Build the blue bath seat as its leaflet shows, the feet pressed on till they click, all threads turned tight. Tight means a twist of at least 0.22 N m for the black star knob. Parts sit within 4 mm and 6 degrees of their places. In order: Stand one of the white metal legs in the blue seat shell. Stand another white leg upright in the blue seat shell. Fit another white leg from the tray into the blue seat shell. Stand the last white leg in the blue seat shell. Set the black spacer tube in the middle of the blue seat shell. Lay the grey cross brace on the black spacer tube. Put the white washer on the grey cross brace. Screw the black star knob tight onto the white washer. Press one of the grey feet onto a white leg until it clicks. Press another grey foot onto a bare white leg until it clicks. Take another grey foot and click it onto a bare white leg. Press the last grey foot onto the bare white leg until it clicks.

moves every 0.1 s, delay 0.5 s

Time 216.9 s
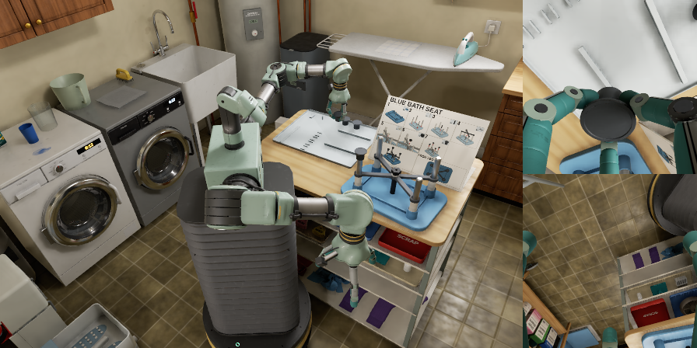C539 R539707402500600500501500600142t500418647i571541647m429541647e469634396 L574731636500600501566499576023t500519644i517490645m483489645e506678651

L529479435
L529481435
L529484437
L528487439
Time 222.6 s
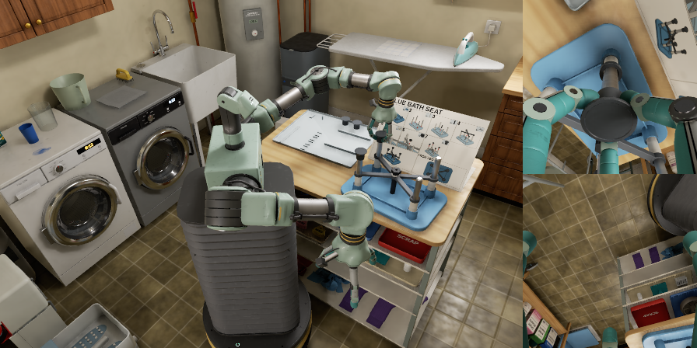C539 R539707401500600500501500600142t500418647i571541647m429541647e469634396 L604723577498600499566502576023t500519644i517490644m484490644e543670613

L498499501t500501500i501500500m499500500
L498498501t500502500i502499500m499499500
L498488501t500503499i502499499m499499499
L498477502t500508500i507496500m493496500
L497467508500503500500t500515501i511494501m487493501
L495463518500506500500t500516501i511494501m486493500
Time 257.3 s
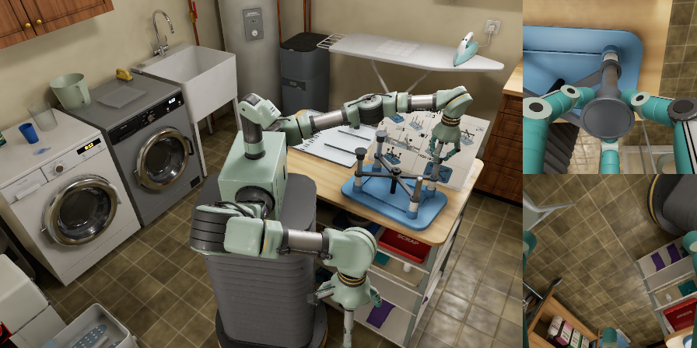C539 R533707374500600500519500598142t500418647i571541647m429541647e464634381 L647722536496600499598504481030t500521646i521487646m480489646e583676556

L483466552501500499500t500499500i499501500m499500500
L482469559t500497501m501501501
L481472562501500500500
L479474564m501500500
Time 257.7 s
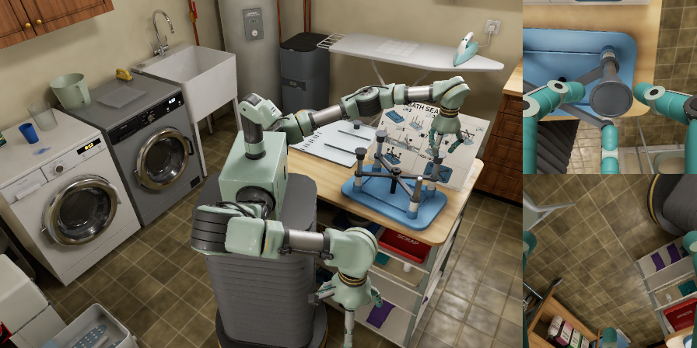C539 R533707374500600500519500598142t500418647i571541647m429541647e464634381 L646712538502600498598498481057t500536646i532481646m469482646e581671562

L478478565
L478481566501500500500
L478486567
L479489568
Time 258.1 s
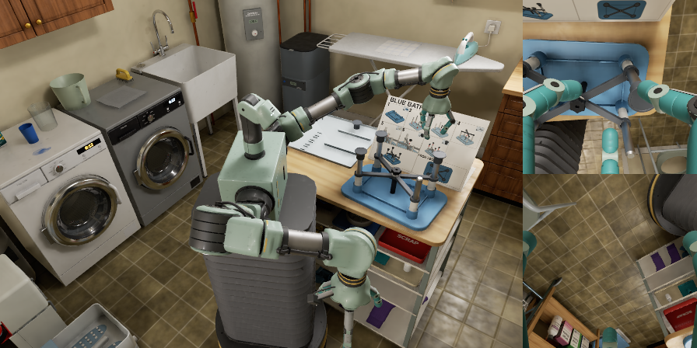C539 R533707374500600500519500598142t500418647i571541647m429541647e464634381 L641701554503600498598497481060t500538646i533481646m467481647e576664575

L478493568501500500500
L478496568
L478499567501500500500
L478502567501500500500
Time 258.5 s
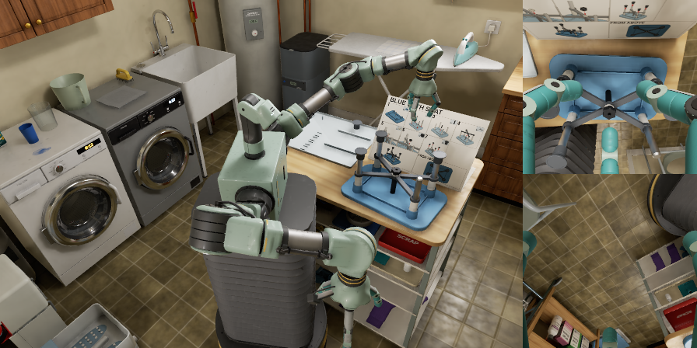C539 R533707374500600500519500598142t500418647i571541647m429541647e464634381 L634694577503600499598497481059t500537647i533481646m468481646e567659593

L478506567e481509528
L479509567502500500500e483512526
L479513566
L479516565
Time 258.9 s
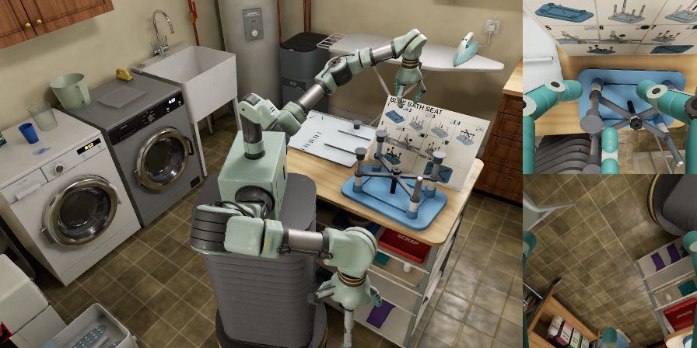C539 R533707374500600500519500598142t500418647i571541647m429541647e464634381 L628692596504600500598497481059t500537647i533481646m468481646e561658602

L479521564501500500500
L479524563
L480529561501500500500
L481532559502500500500
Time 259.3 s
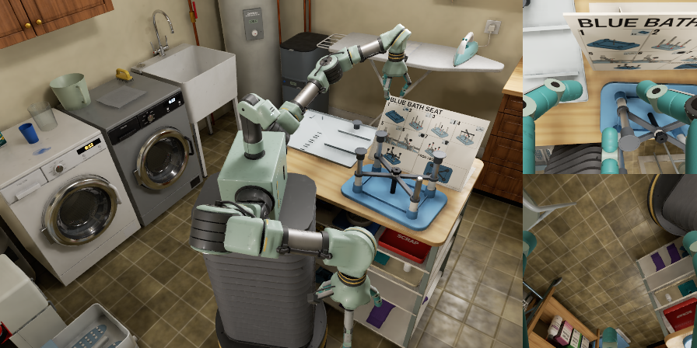C539 R533707374500600500519500598142t500418647i571541647m429541647e464634381 L621694617504600501598497481059t500537647i533481646m468481646e554661612

L482537556
L482541553
L483546549
L484549545501500499500
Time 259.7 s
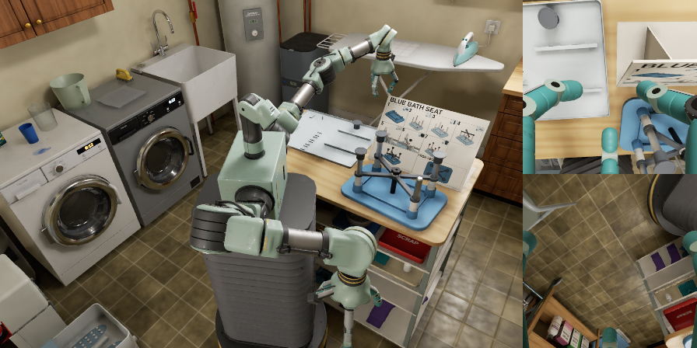C539 R533707374500600500519500598142t500418647i571541647m429541647e464634381 L614701638504600502598497481059t500537647i533481646m468481646e548665620

L486554540502500499500
L488557535
L490560529
L491562524
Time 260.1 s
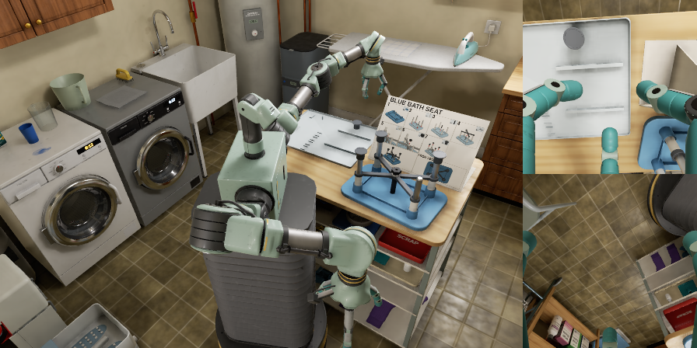C539 R533707374500600500519500598142t500418647i571541647m429541647e464634381 L608714656503600503598497481059t500537647i533481646m468481646e545672625

L493559518501500499500
L494553514
L495539510
L496525506
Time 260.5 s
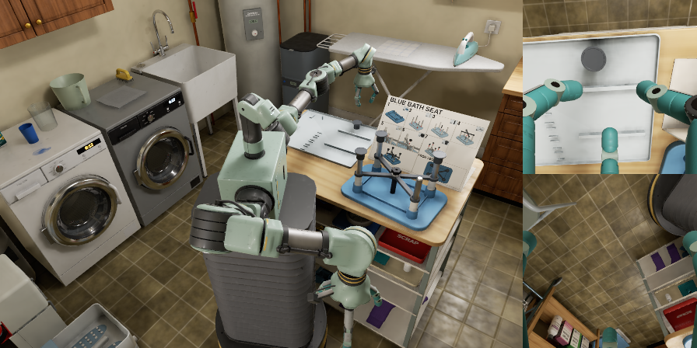C539 R533707374500600500519500598142t500418647i571541647m429541647e464634381 L604732669503600504598497481059t500537647i533481646m468481646e543681629

L497513503
hold
L499500499
L499498499501500500500
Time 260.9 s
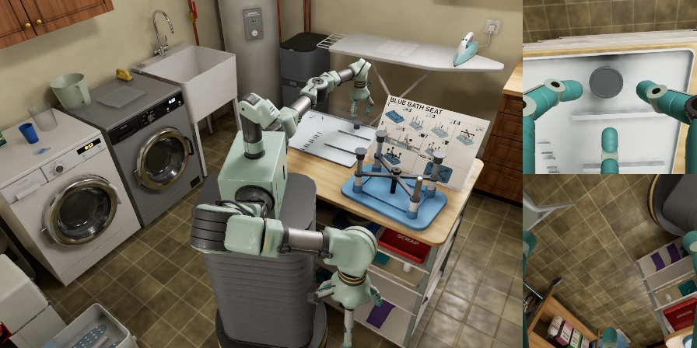C539 R533707374500600500519500598142t500418647i571541647m429541647e464634381 L602753676504600505598497481059t500537647i533481646m468481646e544693630

hold
hold
hold
hold
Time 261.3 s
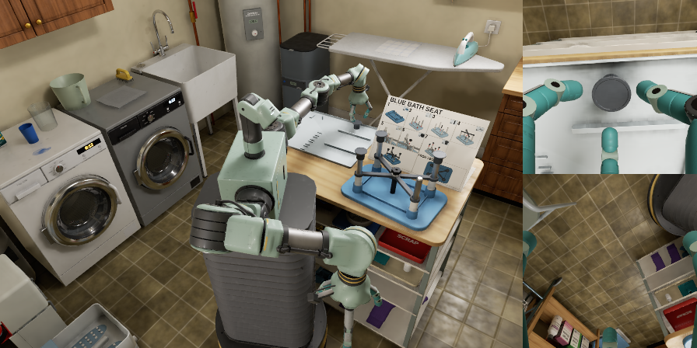C539 R533707374500600500519500598142t500418647i571541647m429541647e464634381 L602756677504600505598497481059t500537647i533481646m468481646e544695630

hold
L499498498
L499497497
L500497496
hold
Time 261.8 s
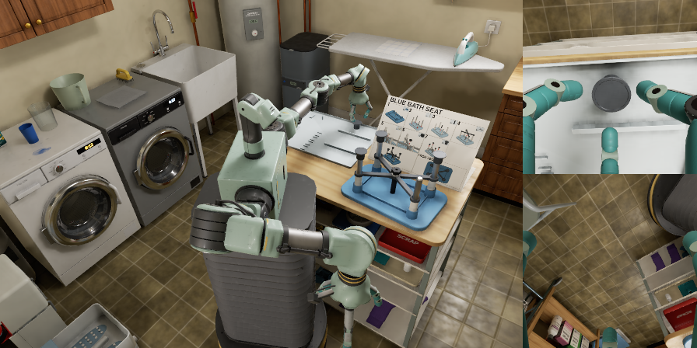C539 R533707374500600500519500598142t500418647i571541647m429541647e464634381 L602756677504600506598497481059t500537647i533481646m468481646e544695630

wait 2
L498507498
L497516498
L496525498
L497528499
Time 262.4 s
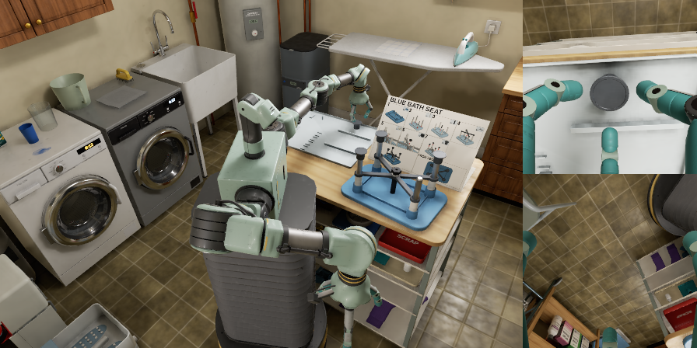C539 R533707374500600500519500598142t500418647i571541647m429541647e464634381 L602756676504600506598497481059t500537647i533481646m468481646e543694630

L498526499
L499520499
L498512499
hold
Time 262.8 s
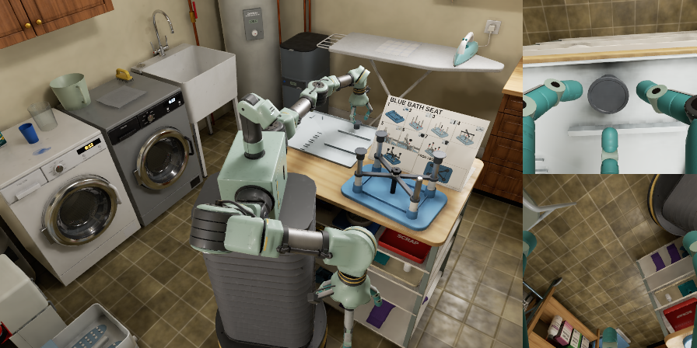C539 R533707374500600500519500598142t500418647i571541647m429541647e464634381 L602759676504600506598497481059t500537647i533481646m468481646e543695630

hold
hold
hold
Lt500494500i497502501m504502500
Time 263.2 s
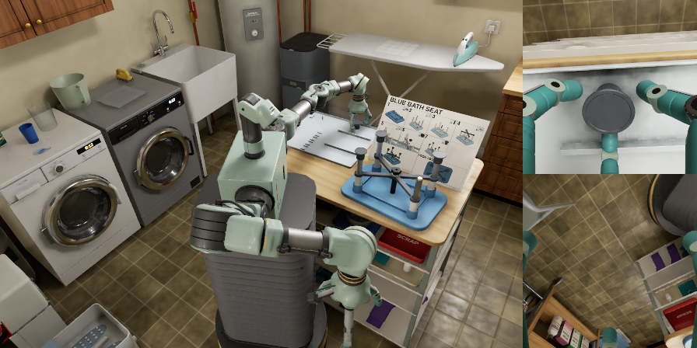C539 R533707374500600500519500598142t500418647i571541647m429541647e464634381 L602768676504600506598497481059t500537647i533481646m468481646e543699630

hold
Lt500494500i496502500m504502500
Lt500494500i495503500m504502500
Lt500494500i495503500m504502500
Lt500494500i496503500m504503500
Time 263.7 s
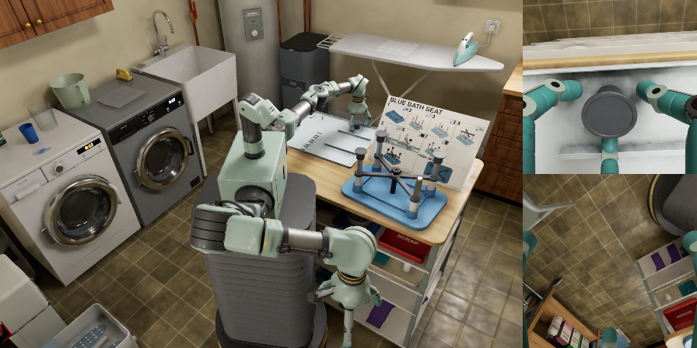C539 R533707374500600500519500598142t500418647i571541647m429541647e464634381 L601769676504600506598497481058t500537647i533481646m468481646e543700630

Lt500494500i495503500m504503500
Lt500494500i495503500m504502500
Lt500494500i495503500m504502500
Lt500494500i495503500m504502500
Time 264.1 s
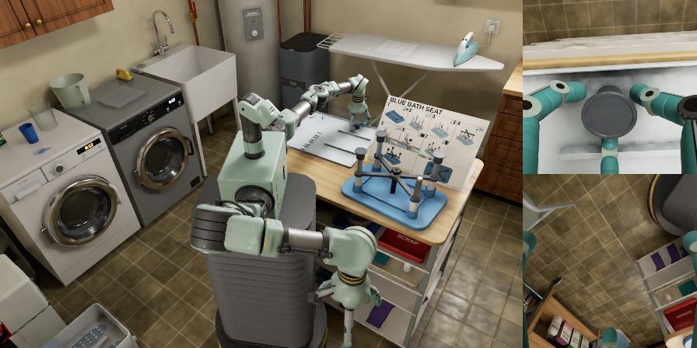C539 R533707374500600500519500598142t500418647i571541647m429541647e464634381 L601769676504600506598497481047t500529647i529483647m472484646e543700630

Lt500494500i495503500m504502500
Lt500496498i495503498m504502498
Lt500490495i487508493m512507494
Lt500485491i479512488m519512489
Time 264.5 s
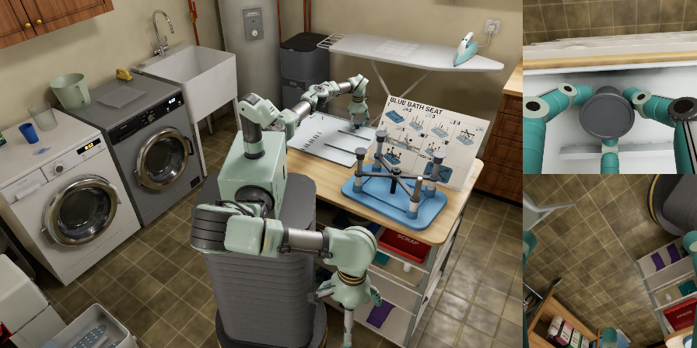C539 R533707374500600500519500598142t500418647i571541647m429541647e464634381 L601769676504600506598497481034t500522647i523487647m477487646e543700630

L499495499t500483491i478513487m521513488
L499489499
L499484499t500485492
L499482499
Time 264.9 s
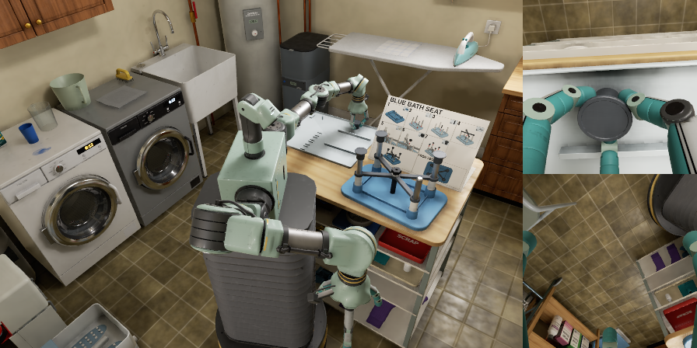C539 R533707374500600500519500598142t500418647i571541647m429541647e464634381 L601768676504600506598497481028t500518648i520488648m479487647e543700630

L498485499
L498490499
hold
L499497499
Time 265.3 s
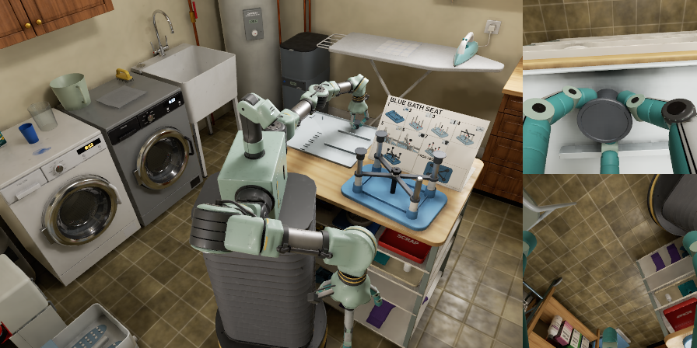C539 R533707374500600500519500598142t500418647i571541647m429541647e464634381 L602768676504600506598497481025t500516646i519488646m480488646e543700630

hold
Li480514488m522511488
L499496498
L499486496
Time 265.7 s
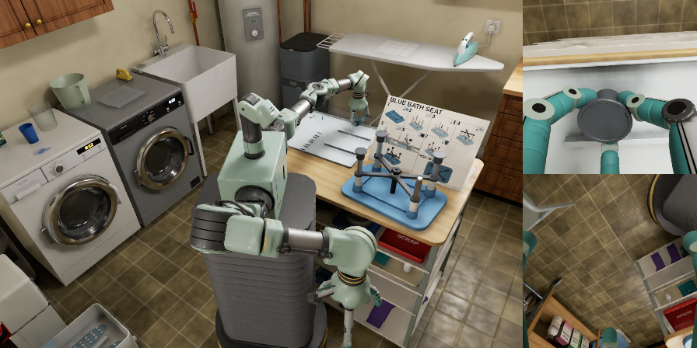C539 R533707374500600500519500598142t500418647i571541647m429541647e464634381 L601763676504600506598497481025t500516646i519488646m480488646e542697631

L499473492
L500456488
L500443482
L501435476500500501500
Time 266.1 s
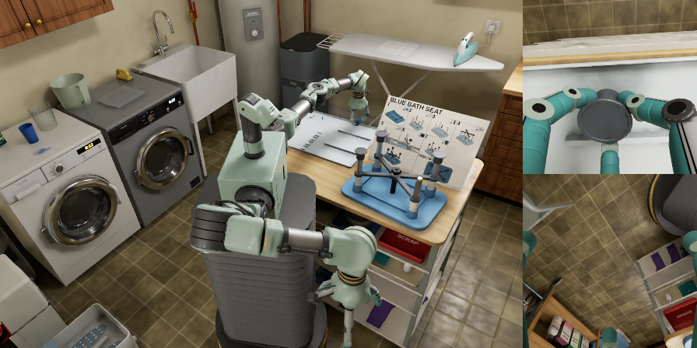C539 R533707374500600500519500598142t500418647i571541647m429541647e464634381 L602763676504600506598497481025t500516646i519489646m480488646e542697631

L501433469
L503436462
L503440456
L504445450500500501500i478512488m521512489
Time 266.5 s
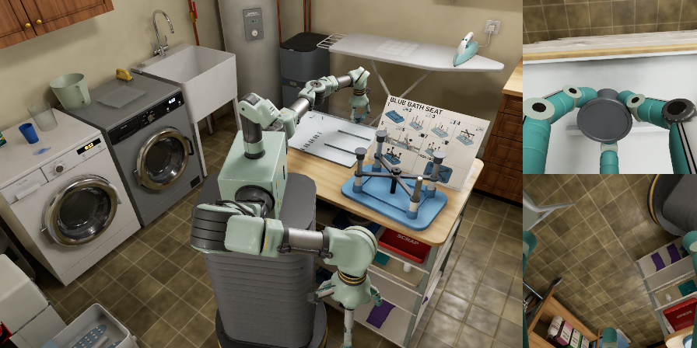C539 R533707374500600500519500598142t500418647i571541647m429541647e464634381 L602755673504600506598497481025t500516646i519489646m481488646e539693633

L504450445
L504455441
L504460438
L505465435499499501500
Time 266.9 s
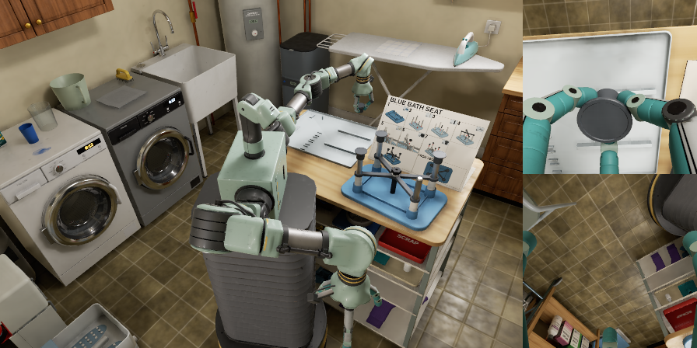C539 R533707374500600500519500598142t500418647i571541647m429541647e464634381 L603734664504600506598498480025t500516646i519489646m481488646e536685633

L505469433
L506473431
L506477430500500501500
L506480429
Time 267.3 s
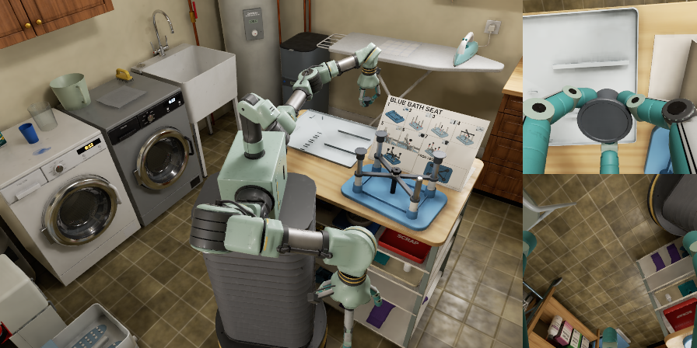C539 R533707374500600500519500598142t500418647i571541647m429541647e464634381 L605720649503600506598498480025t500516646i519488646m480488646e537681633

L505483429500500501500e522481477
L505486428499500501500e522481475
L505489428499500501500
L506491427
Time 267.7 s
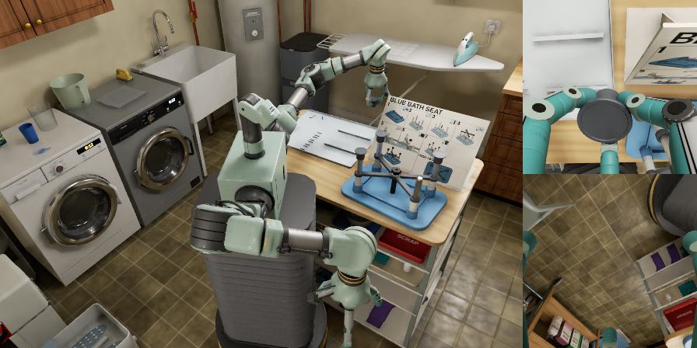C539 R533707374500600500519500598142t500418647i571541647m429541647e464634381 L608710628502600506598499481025t500516646i519488646m480488646e540675629

L506493427
L506495427500500501500
L506498427
L506500427
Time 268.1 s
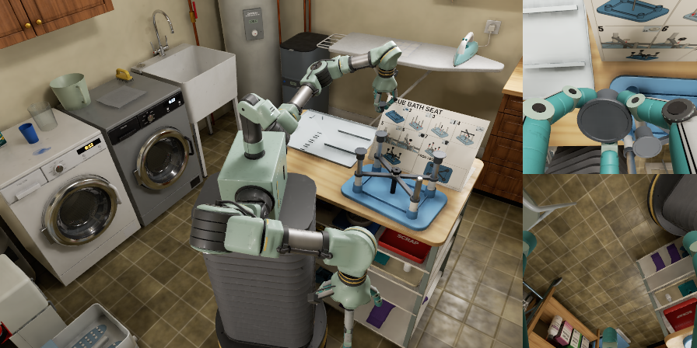C539 R533707374500600500519500598142t500418647i571541647m429541647e464634381 L611704602501600506598500481025t500516646i519488646m480488646e548668621

L506502428
L506503428499500501500t500486493i479514487m522512488
L506505428
L506508428
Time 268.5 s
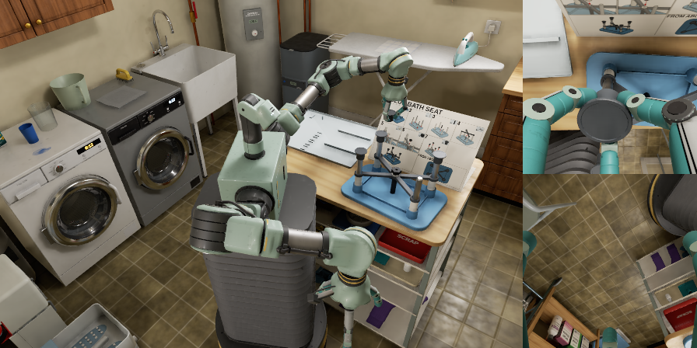C539 R533707374500600500519500598142t500418647i571541647m429541647e464634381 L613703582500600506598501481025t500516646i519488646m480488646e556666613

L506510429e527508445
L506512429e525511443
L506514430e523513441
L505515434499500501500
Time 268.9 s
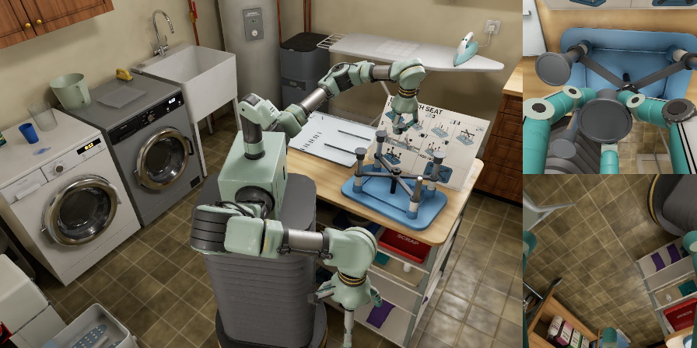C539 R533707374500600500519500598142t500418647i571541647m429541647e464634381 L616703555499600506598502481025t500516646i519489646m480488646e568664595

L505516439
L503513452
L502510465
L501505479
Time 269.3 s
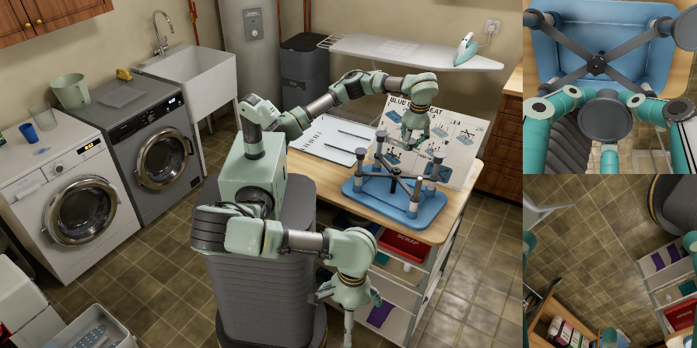C539 R533707374500600500519500598142t500418647i571541647m429541647e464634381 L619706535498600506598503481025t500517646i519489646m481488646e575666583

L500503489
hold
L499500499
hold
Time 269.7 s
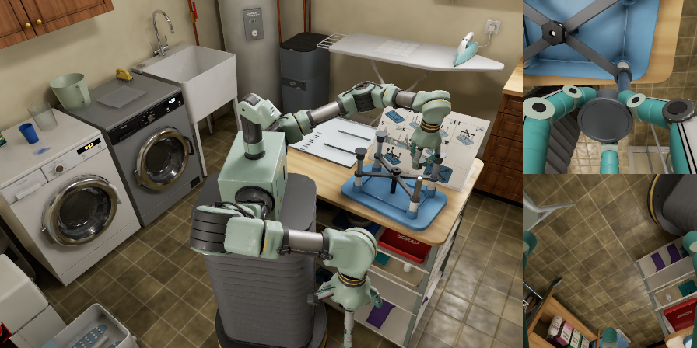C539 R533707374500600500519500598142t500418647i571541647m429541647e464634381 L621712514497600505598504481025t500517646i519489646m481488646e580669565

hold
hold
Li478512487
hold
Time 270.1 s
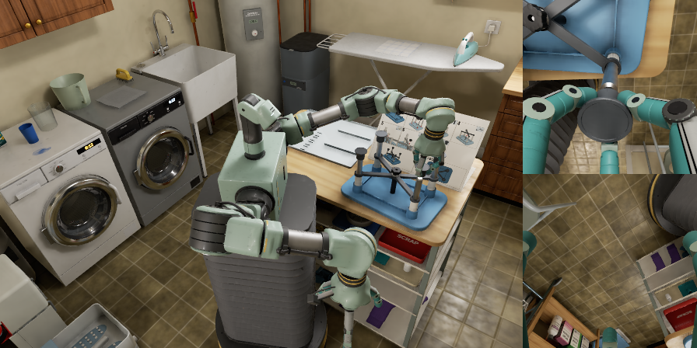C539 R533707374500600500519500598142t500418647i571541647m429541647e464634381 L622713508497600505598503481025t500517646i519489646m481488646e581670560

L499499503
L499499504
L499499504
hold
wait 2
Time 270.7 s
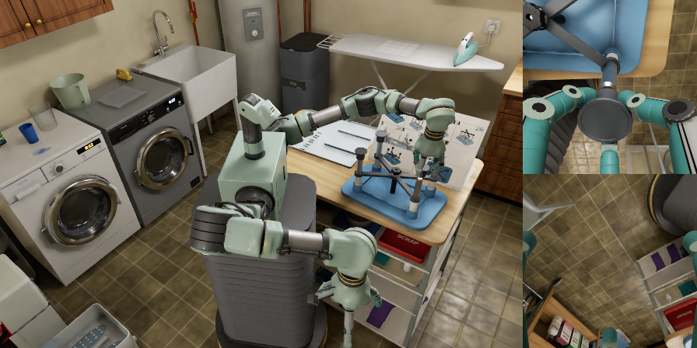C539 R533707374500600500519500598142t500418647i571541647m429541647e464634381 L622713508498600505598503481025t500517646i519489646m481488646e581670560

L499505501500500501500
L499510501
L499513501499500502500
L499511502
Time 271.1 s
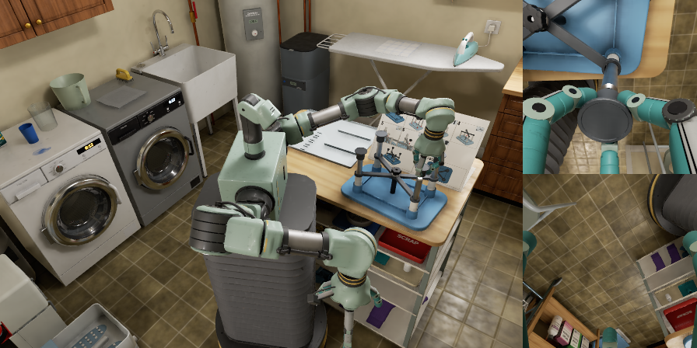C539 R533707374500600500519500598142t500418647i571541647m429541647e464634381 L622714509498600505598503481025t500517646i519489646m481488646e581671561

L499509502
L499507502500500500500
L499507501
L499506501
hold
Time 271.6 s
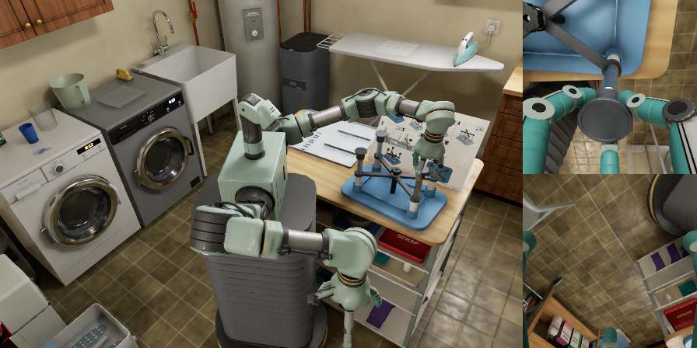C539 R533707374500600500519500598142t500418647i571541647m429541647e464634381 L622717509496600505598505481025t500517646i519489646m481488646e582672561

hold
hold
hold
L498504501t500476487i468519477m532517478
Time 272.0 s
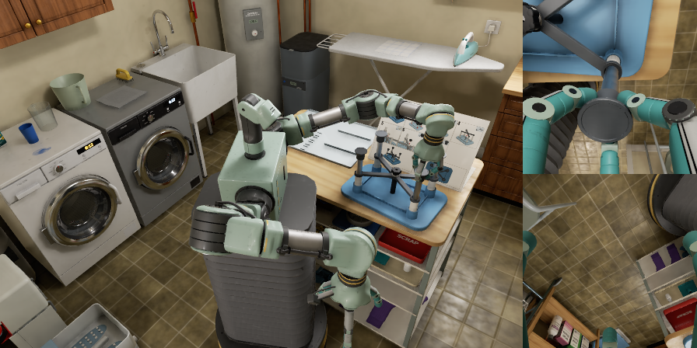C539 R533707374500600500519500598142t500418647i571541647m429541647e464634381 L622719509496600505598505481025t500517646i519489646m481488646e582674561

L498509501t500467477i459524462m541523463
L498512501t500466476i458524460m542523461
L499512502m541524462
L499511502
L498514502t500467477
L499516502
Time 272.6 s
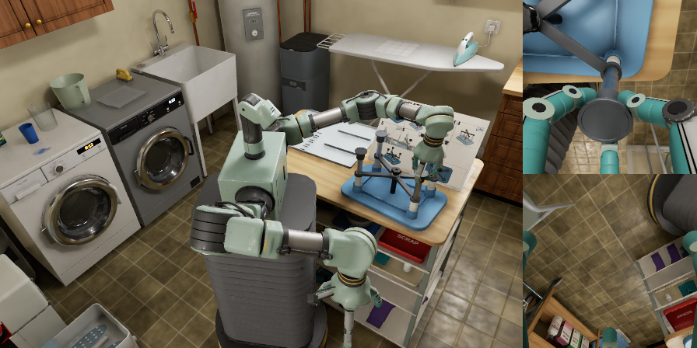C539 R533707374500600500519500598142t500418647i571541647m429541647e464634381 L622720509496600505598505481025t500516646i519489646m481489646e582675561

L499518502t500466475i458524463m540524464
L499518502
L499517502
L499513502
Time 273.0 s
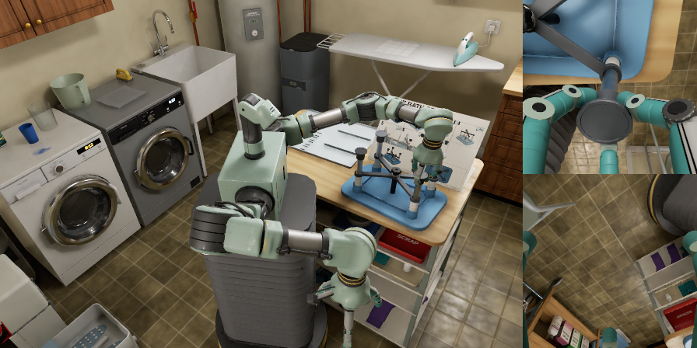C539 R533707374500600500519500598142t500418647i571541647m429541647e464634381 L622723509496600504598504481024t500516645i519489645m482488645e583677562

L499507502
L499504502
L498500502
L498498502
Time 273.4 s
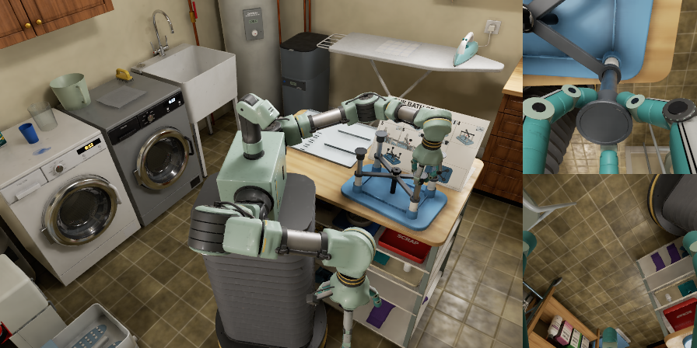C539 R533707374500600500519500598142t500418647i571541647m429541647e464634381 L622723509497600504598503481023t500515645i519489645m482488645e583678562

L498497502
L498496502
L498495502
hold
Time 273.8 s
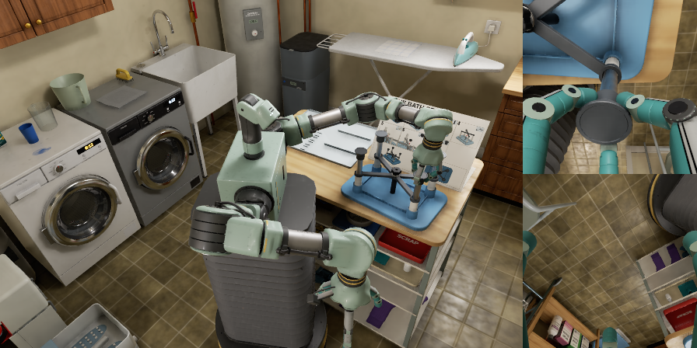C539 R533707374500600500519500598142t500418647i571541647m429541647e465634381 L622723509496600504598505481023t500515644i519489645m482488645e583677562

hold
L498498501t500473483i465520474m533520475
L498499501t500490496i486508494m513508494
Lt500501500i501500500m499500500
L499498502t500502500i501499500m499499500
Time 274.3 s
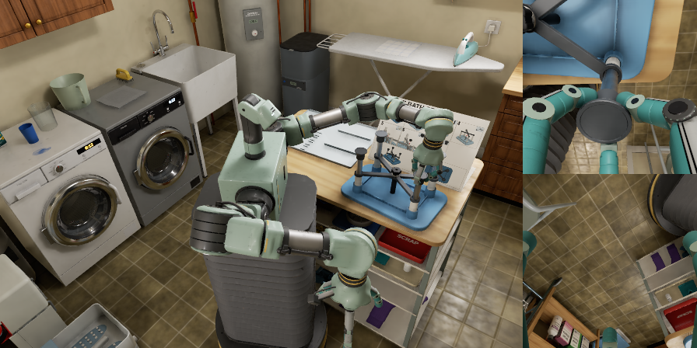C539 R534707374500600500519500598142t500418647i571541647m429541647e464634381 L622723509496600505598505481024t500515645i519489646m482488645e583677562

L499491501t500502499i502498499m498498499
L499480501t500503499i503498499m498498499
L499468501t500515500i511494500m489494500
L498460502t500520501i513493500m487494501
L493453505t500518500i510494499m490495500
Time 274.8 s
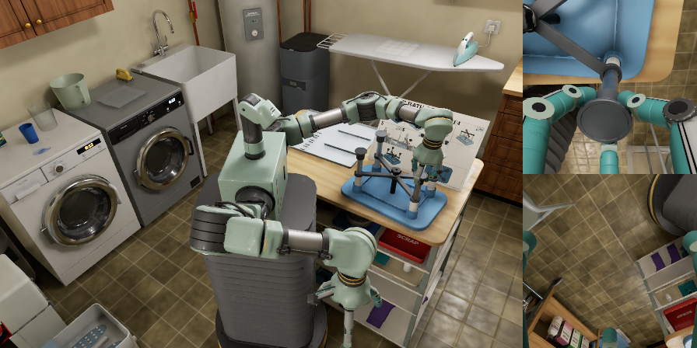C539 R533707374500600500519500598142t500418647i571541647m429541647e464634381 L622723509496600505598505481028t500518646i521489647m480488646e583677562

L486455511t500506500i503498500m496499500
L474464521t500499500i498501500m501501500e491481522
L463474531e491490539
L454482538
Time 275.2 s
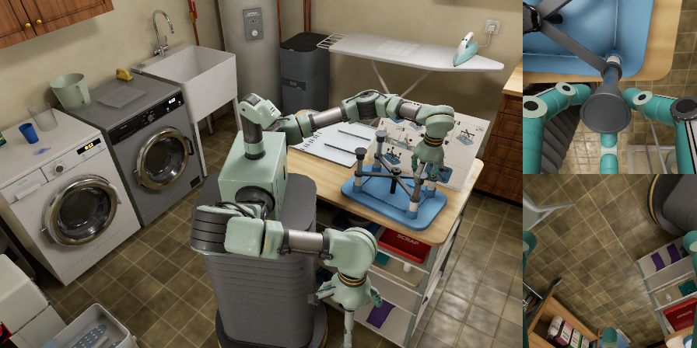C539 R534707374500600500519500598142t500418647i571541647m429541647e464634381 L622719509495600505598505481043t500525646i527484647m473484646e582674561

L450485540
L450486539
L453487536
L461489529
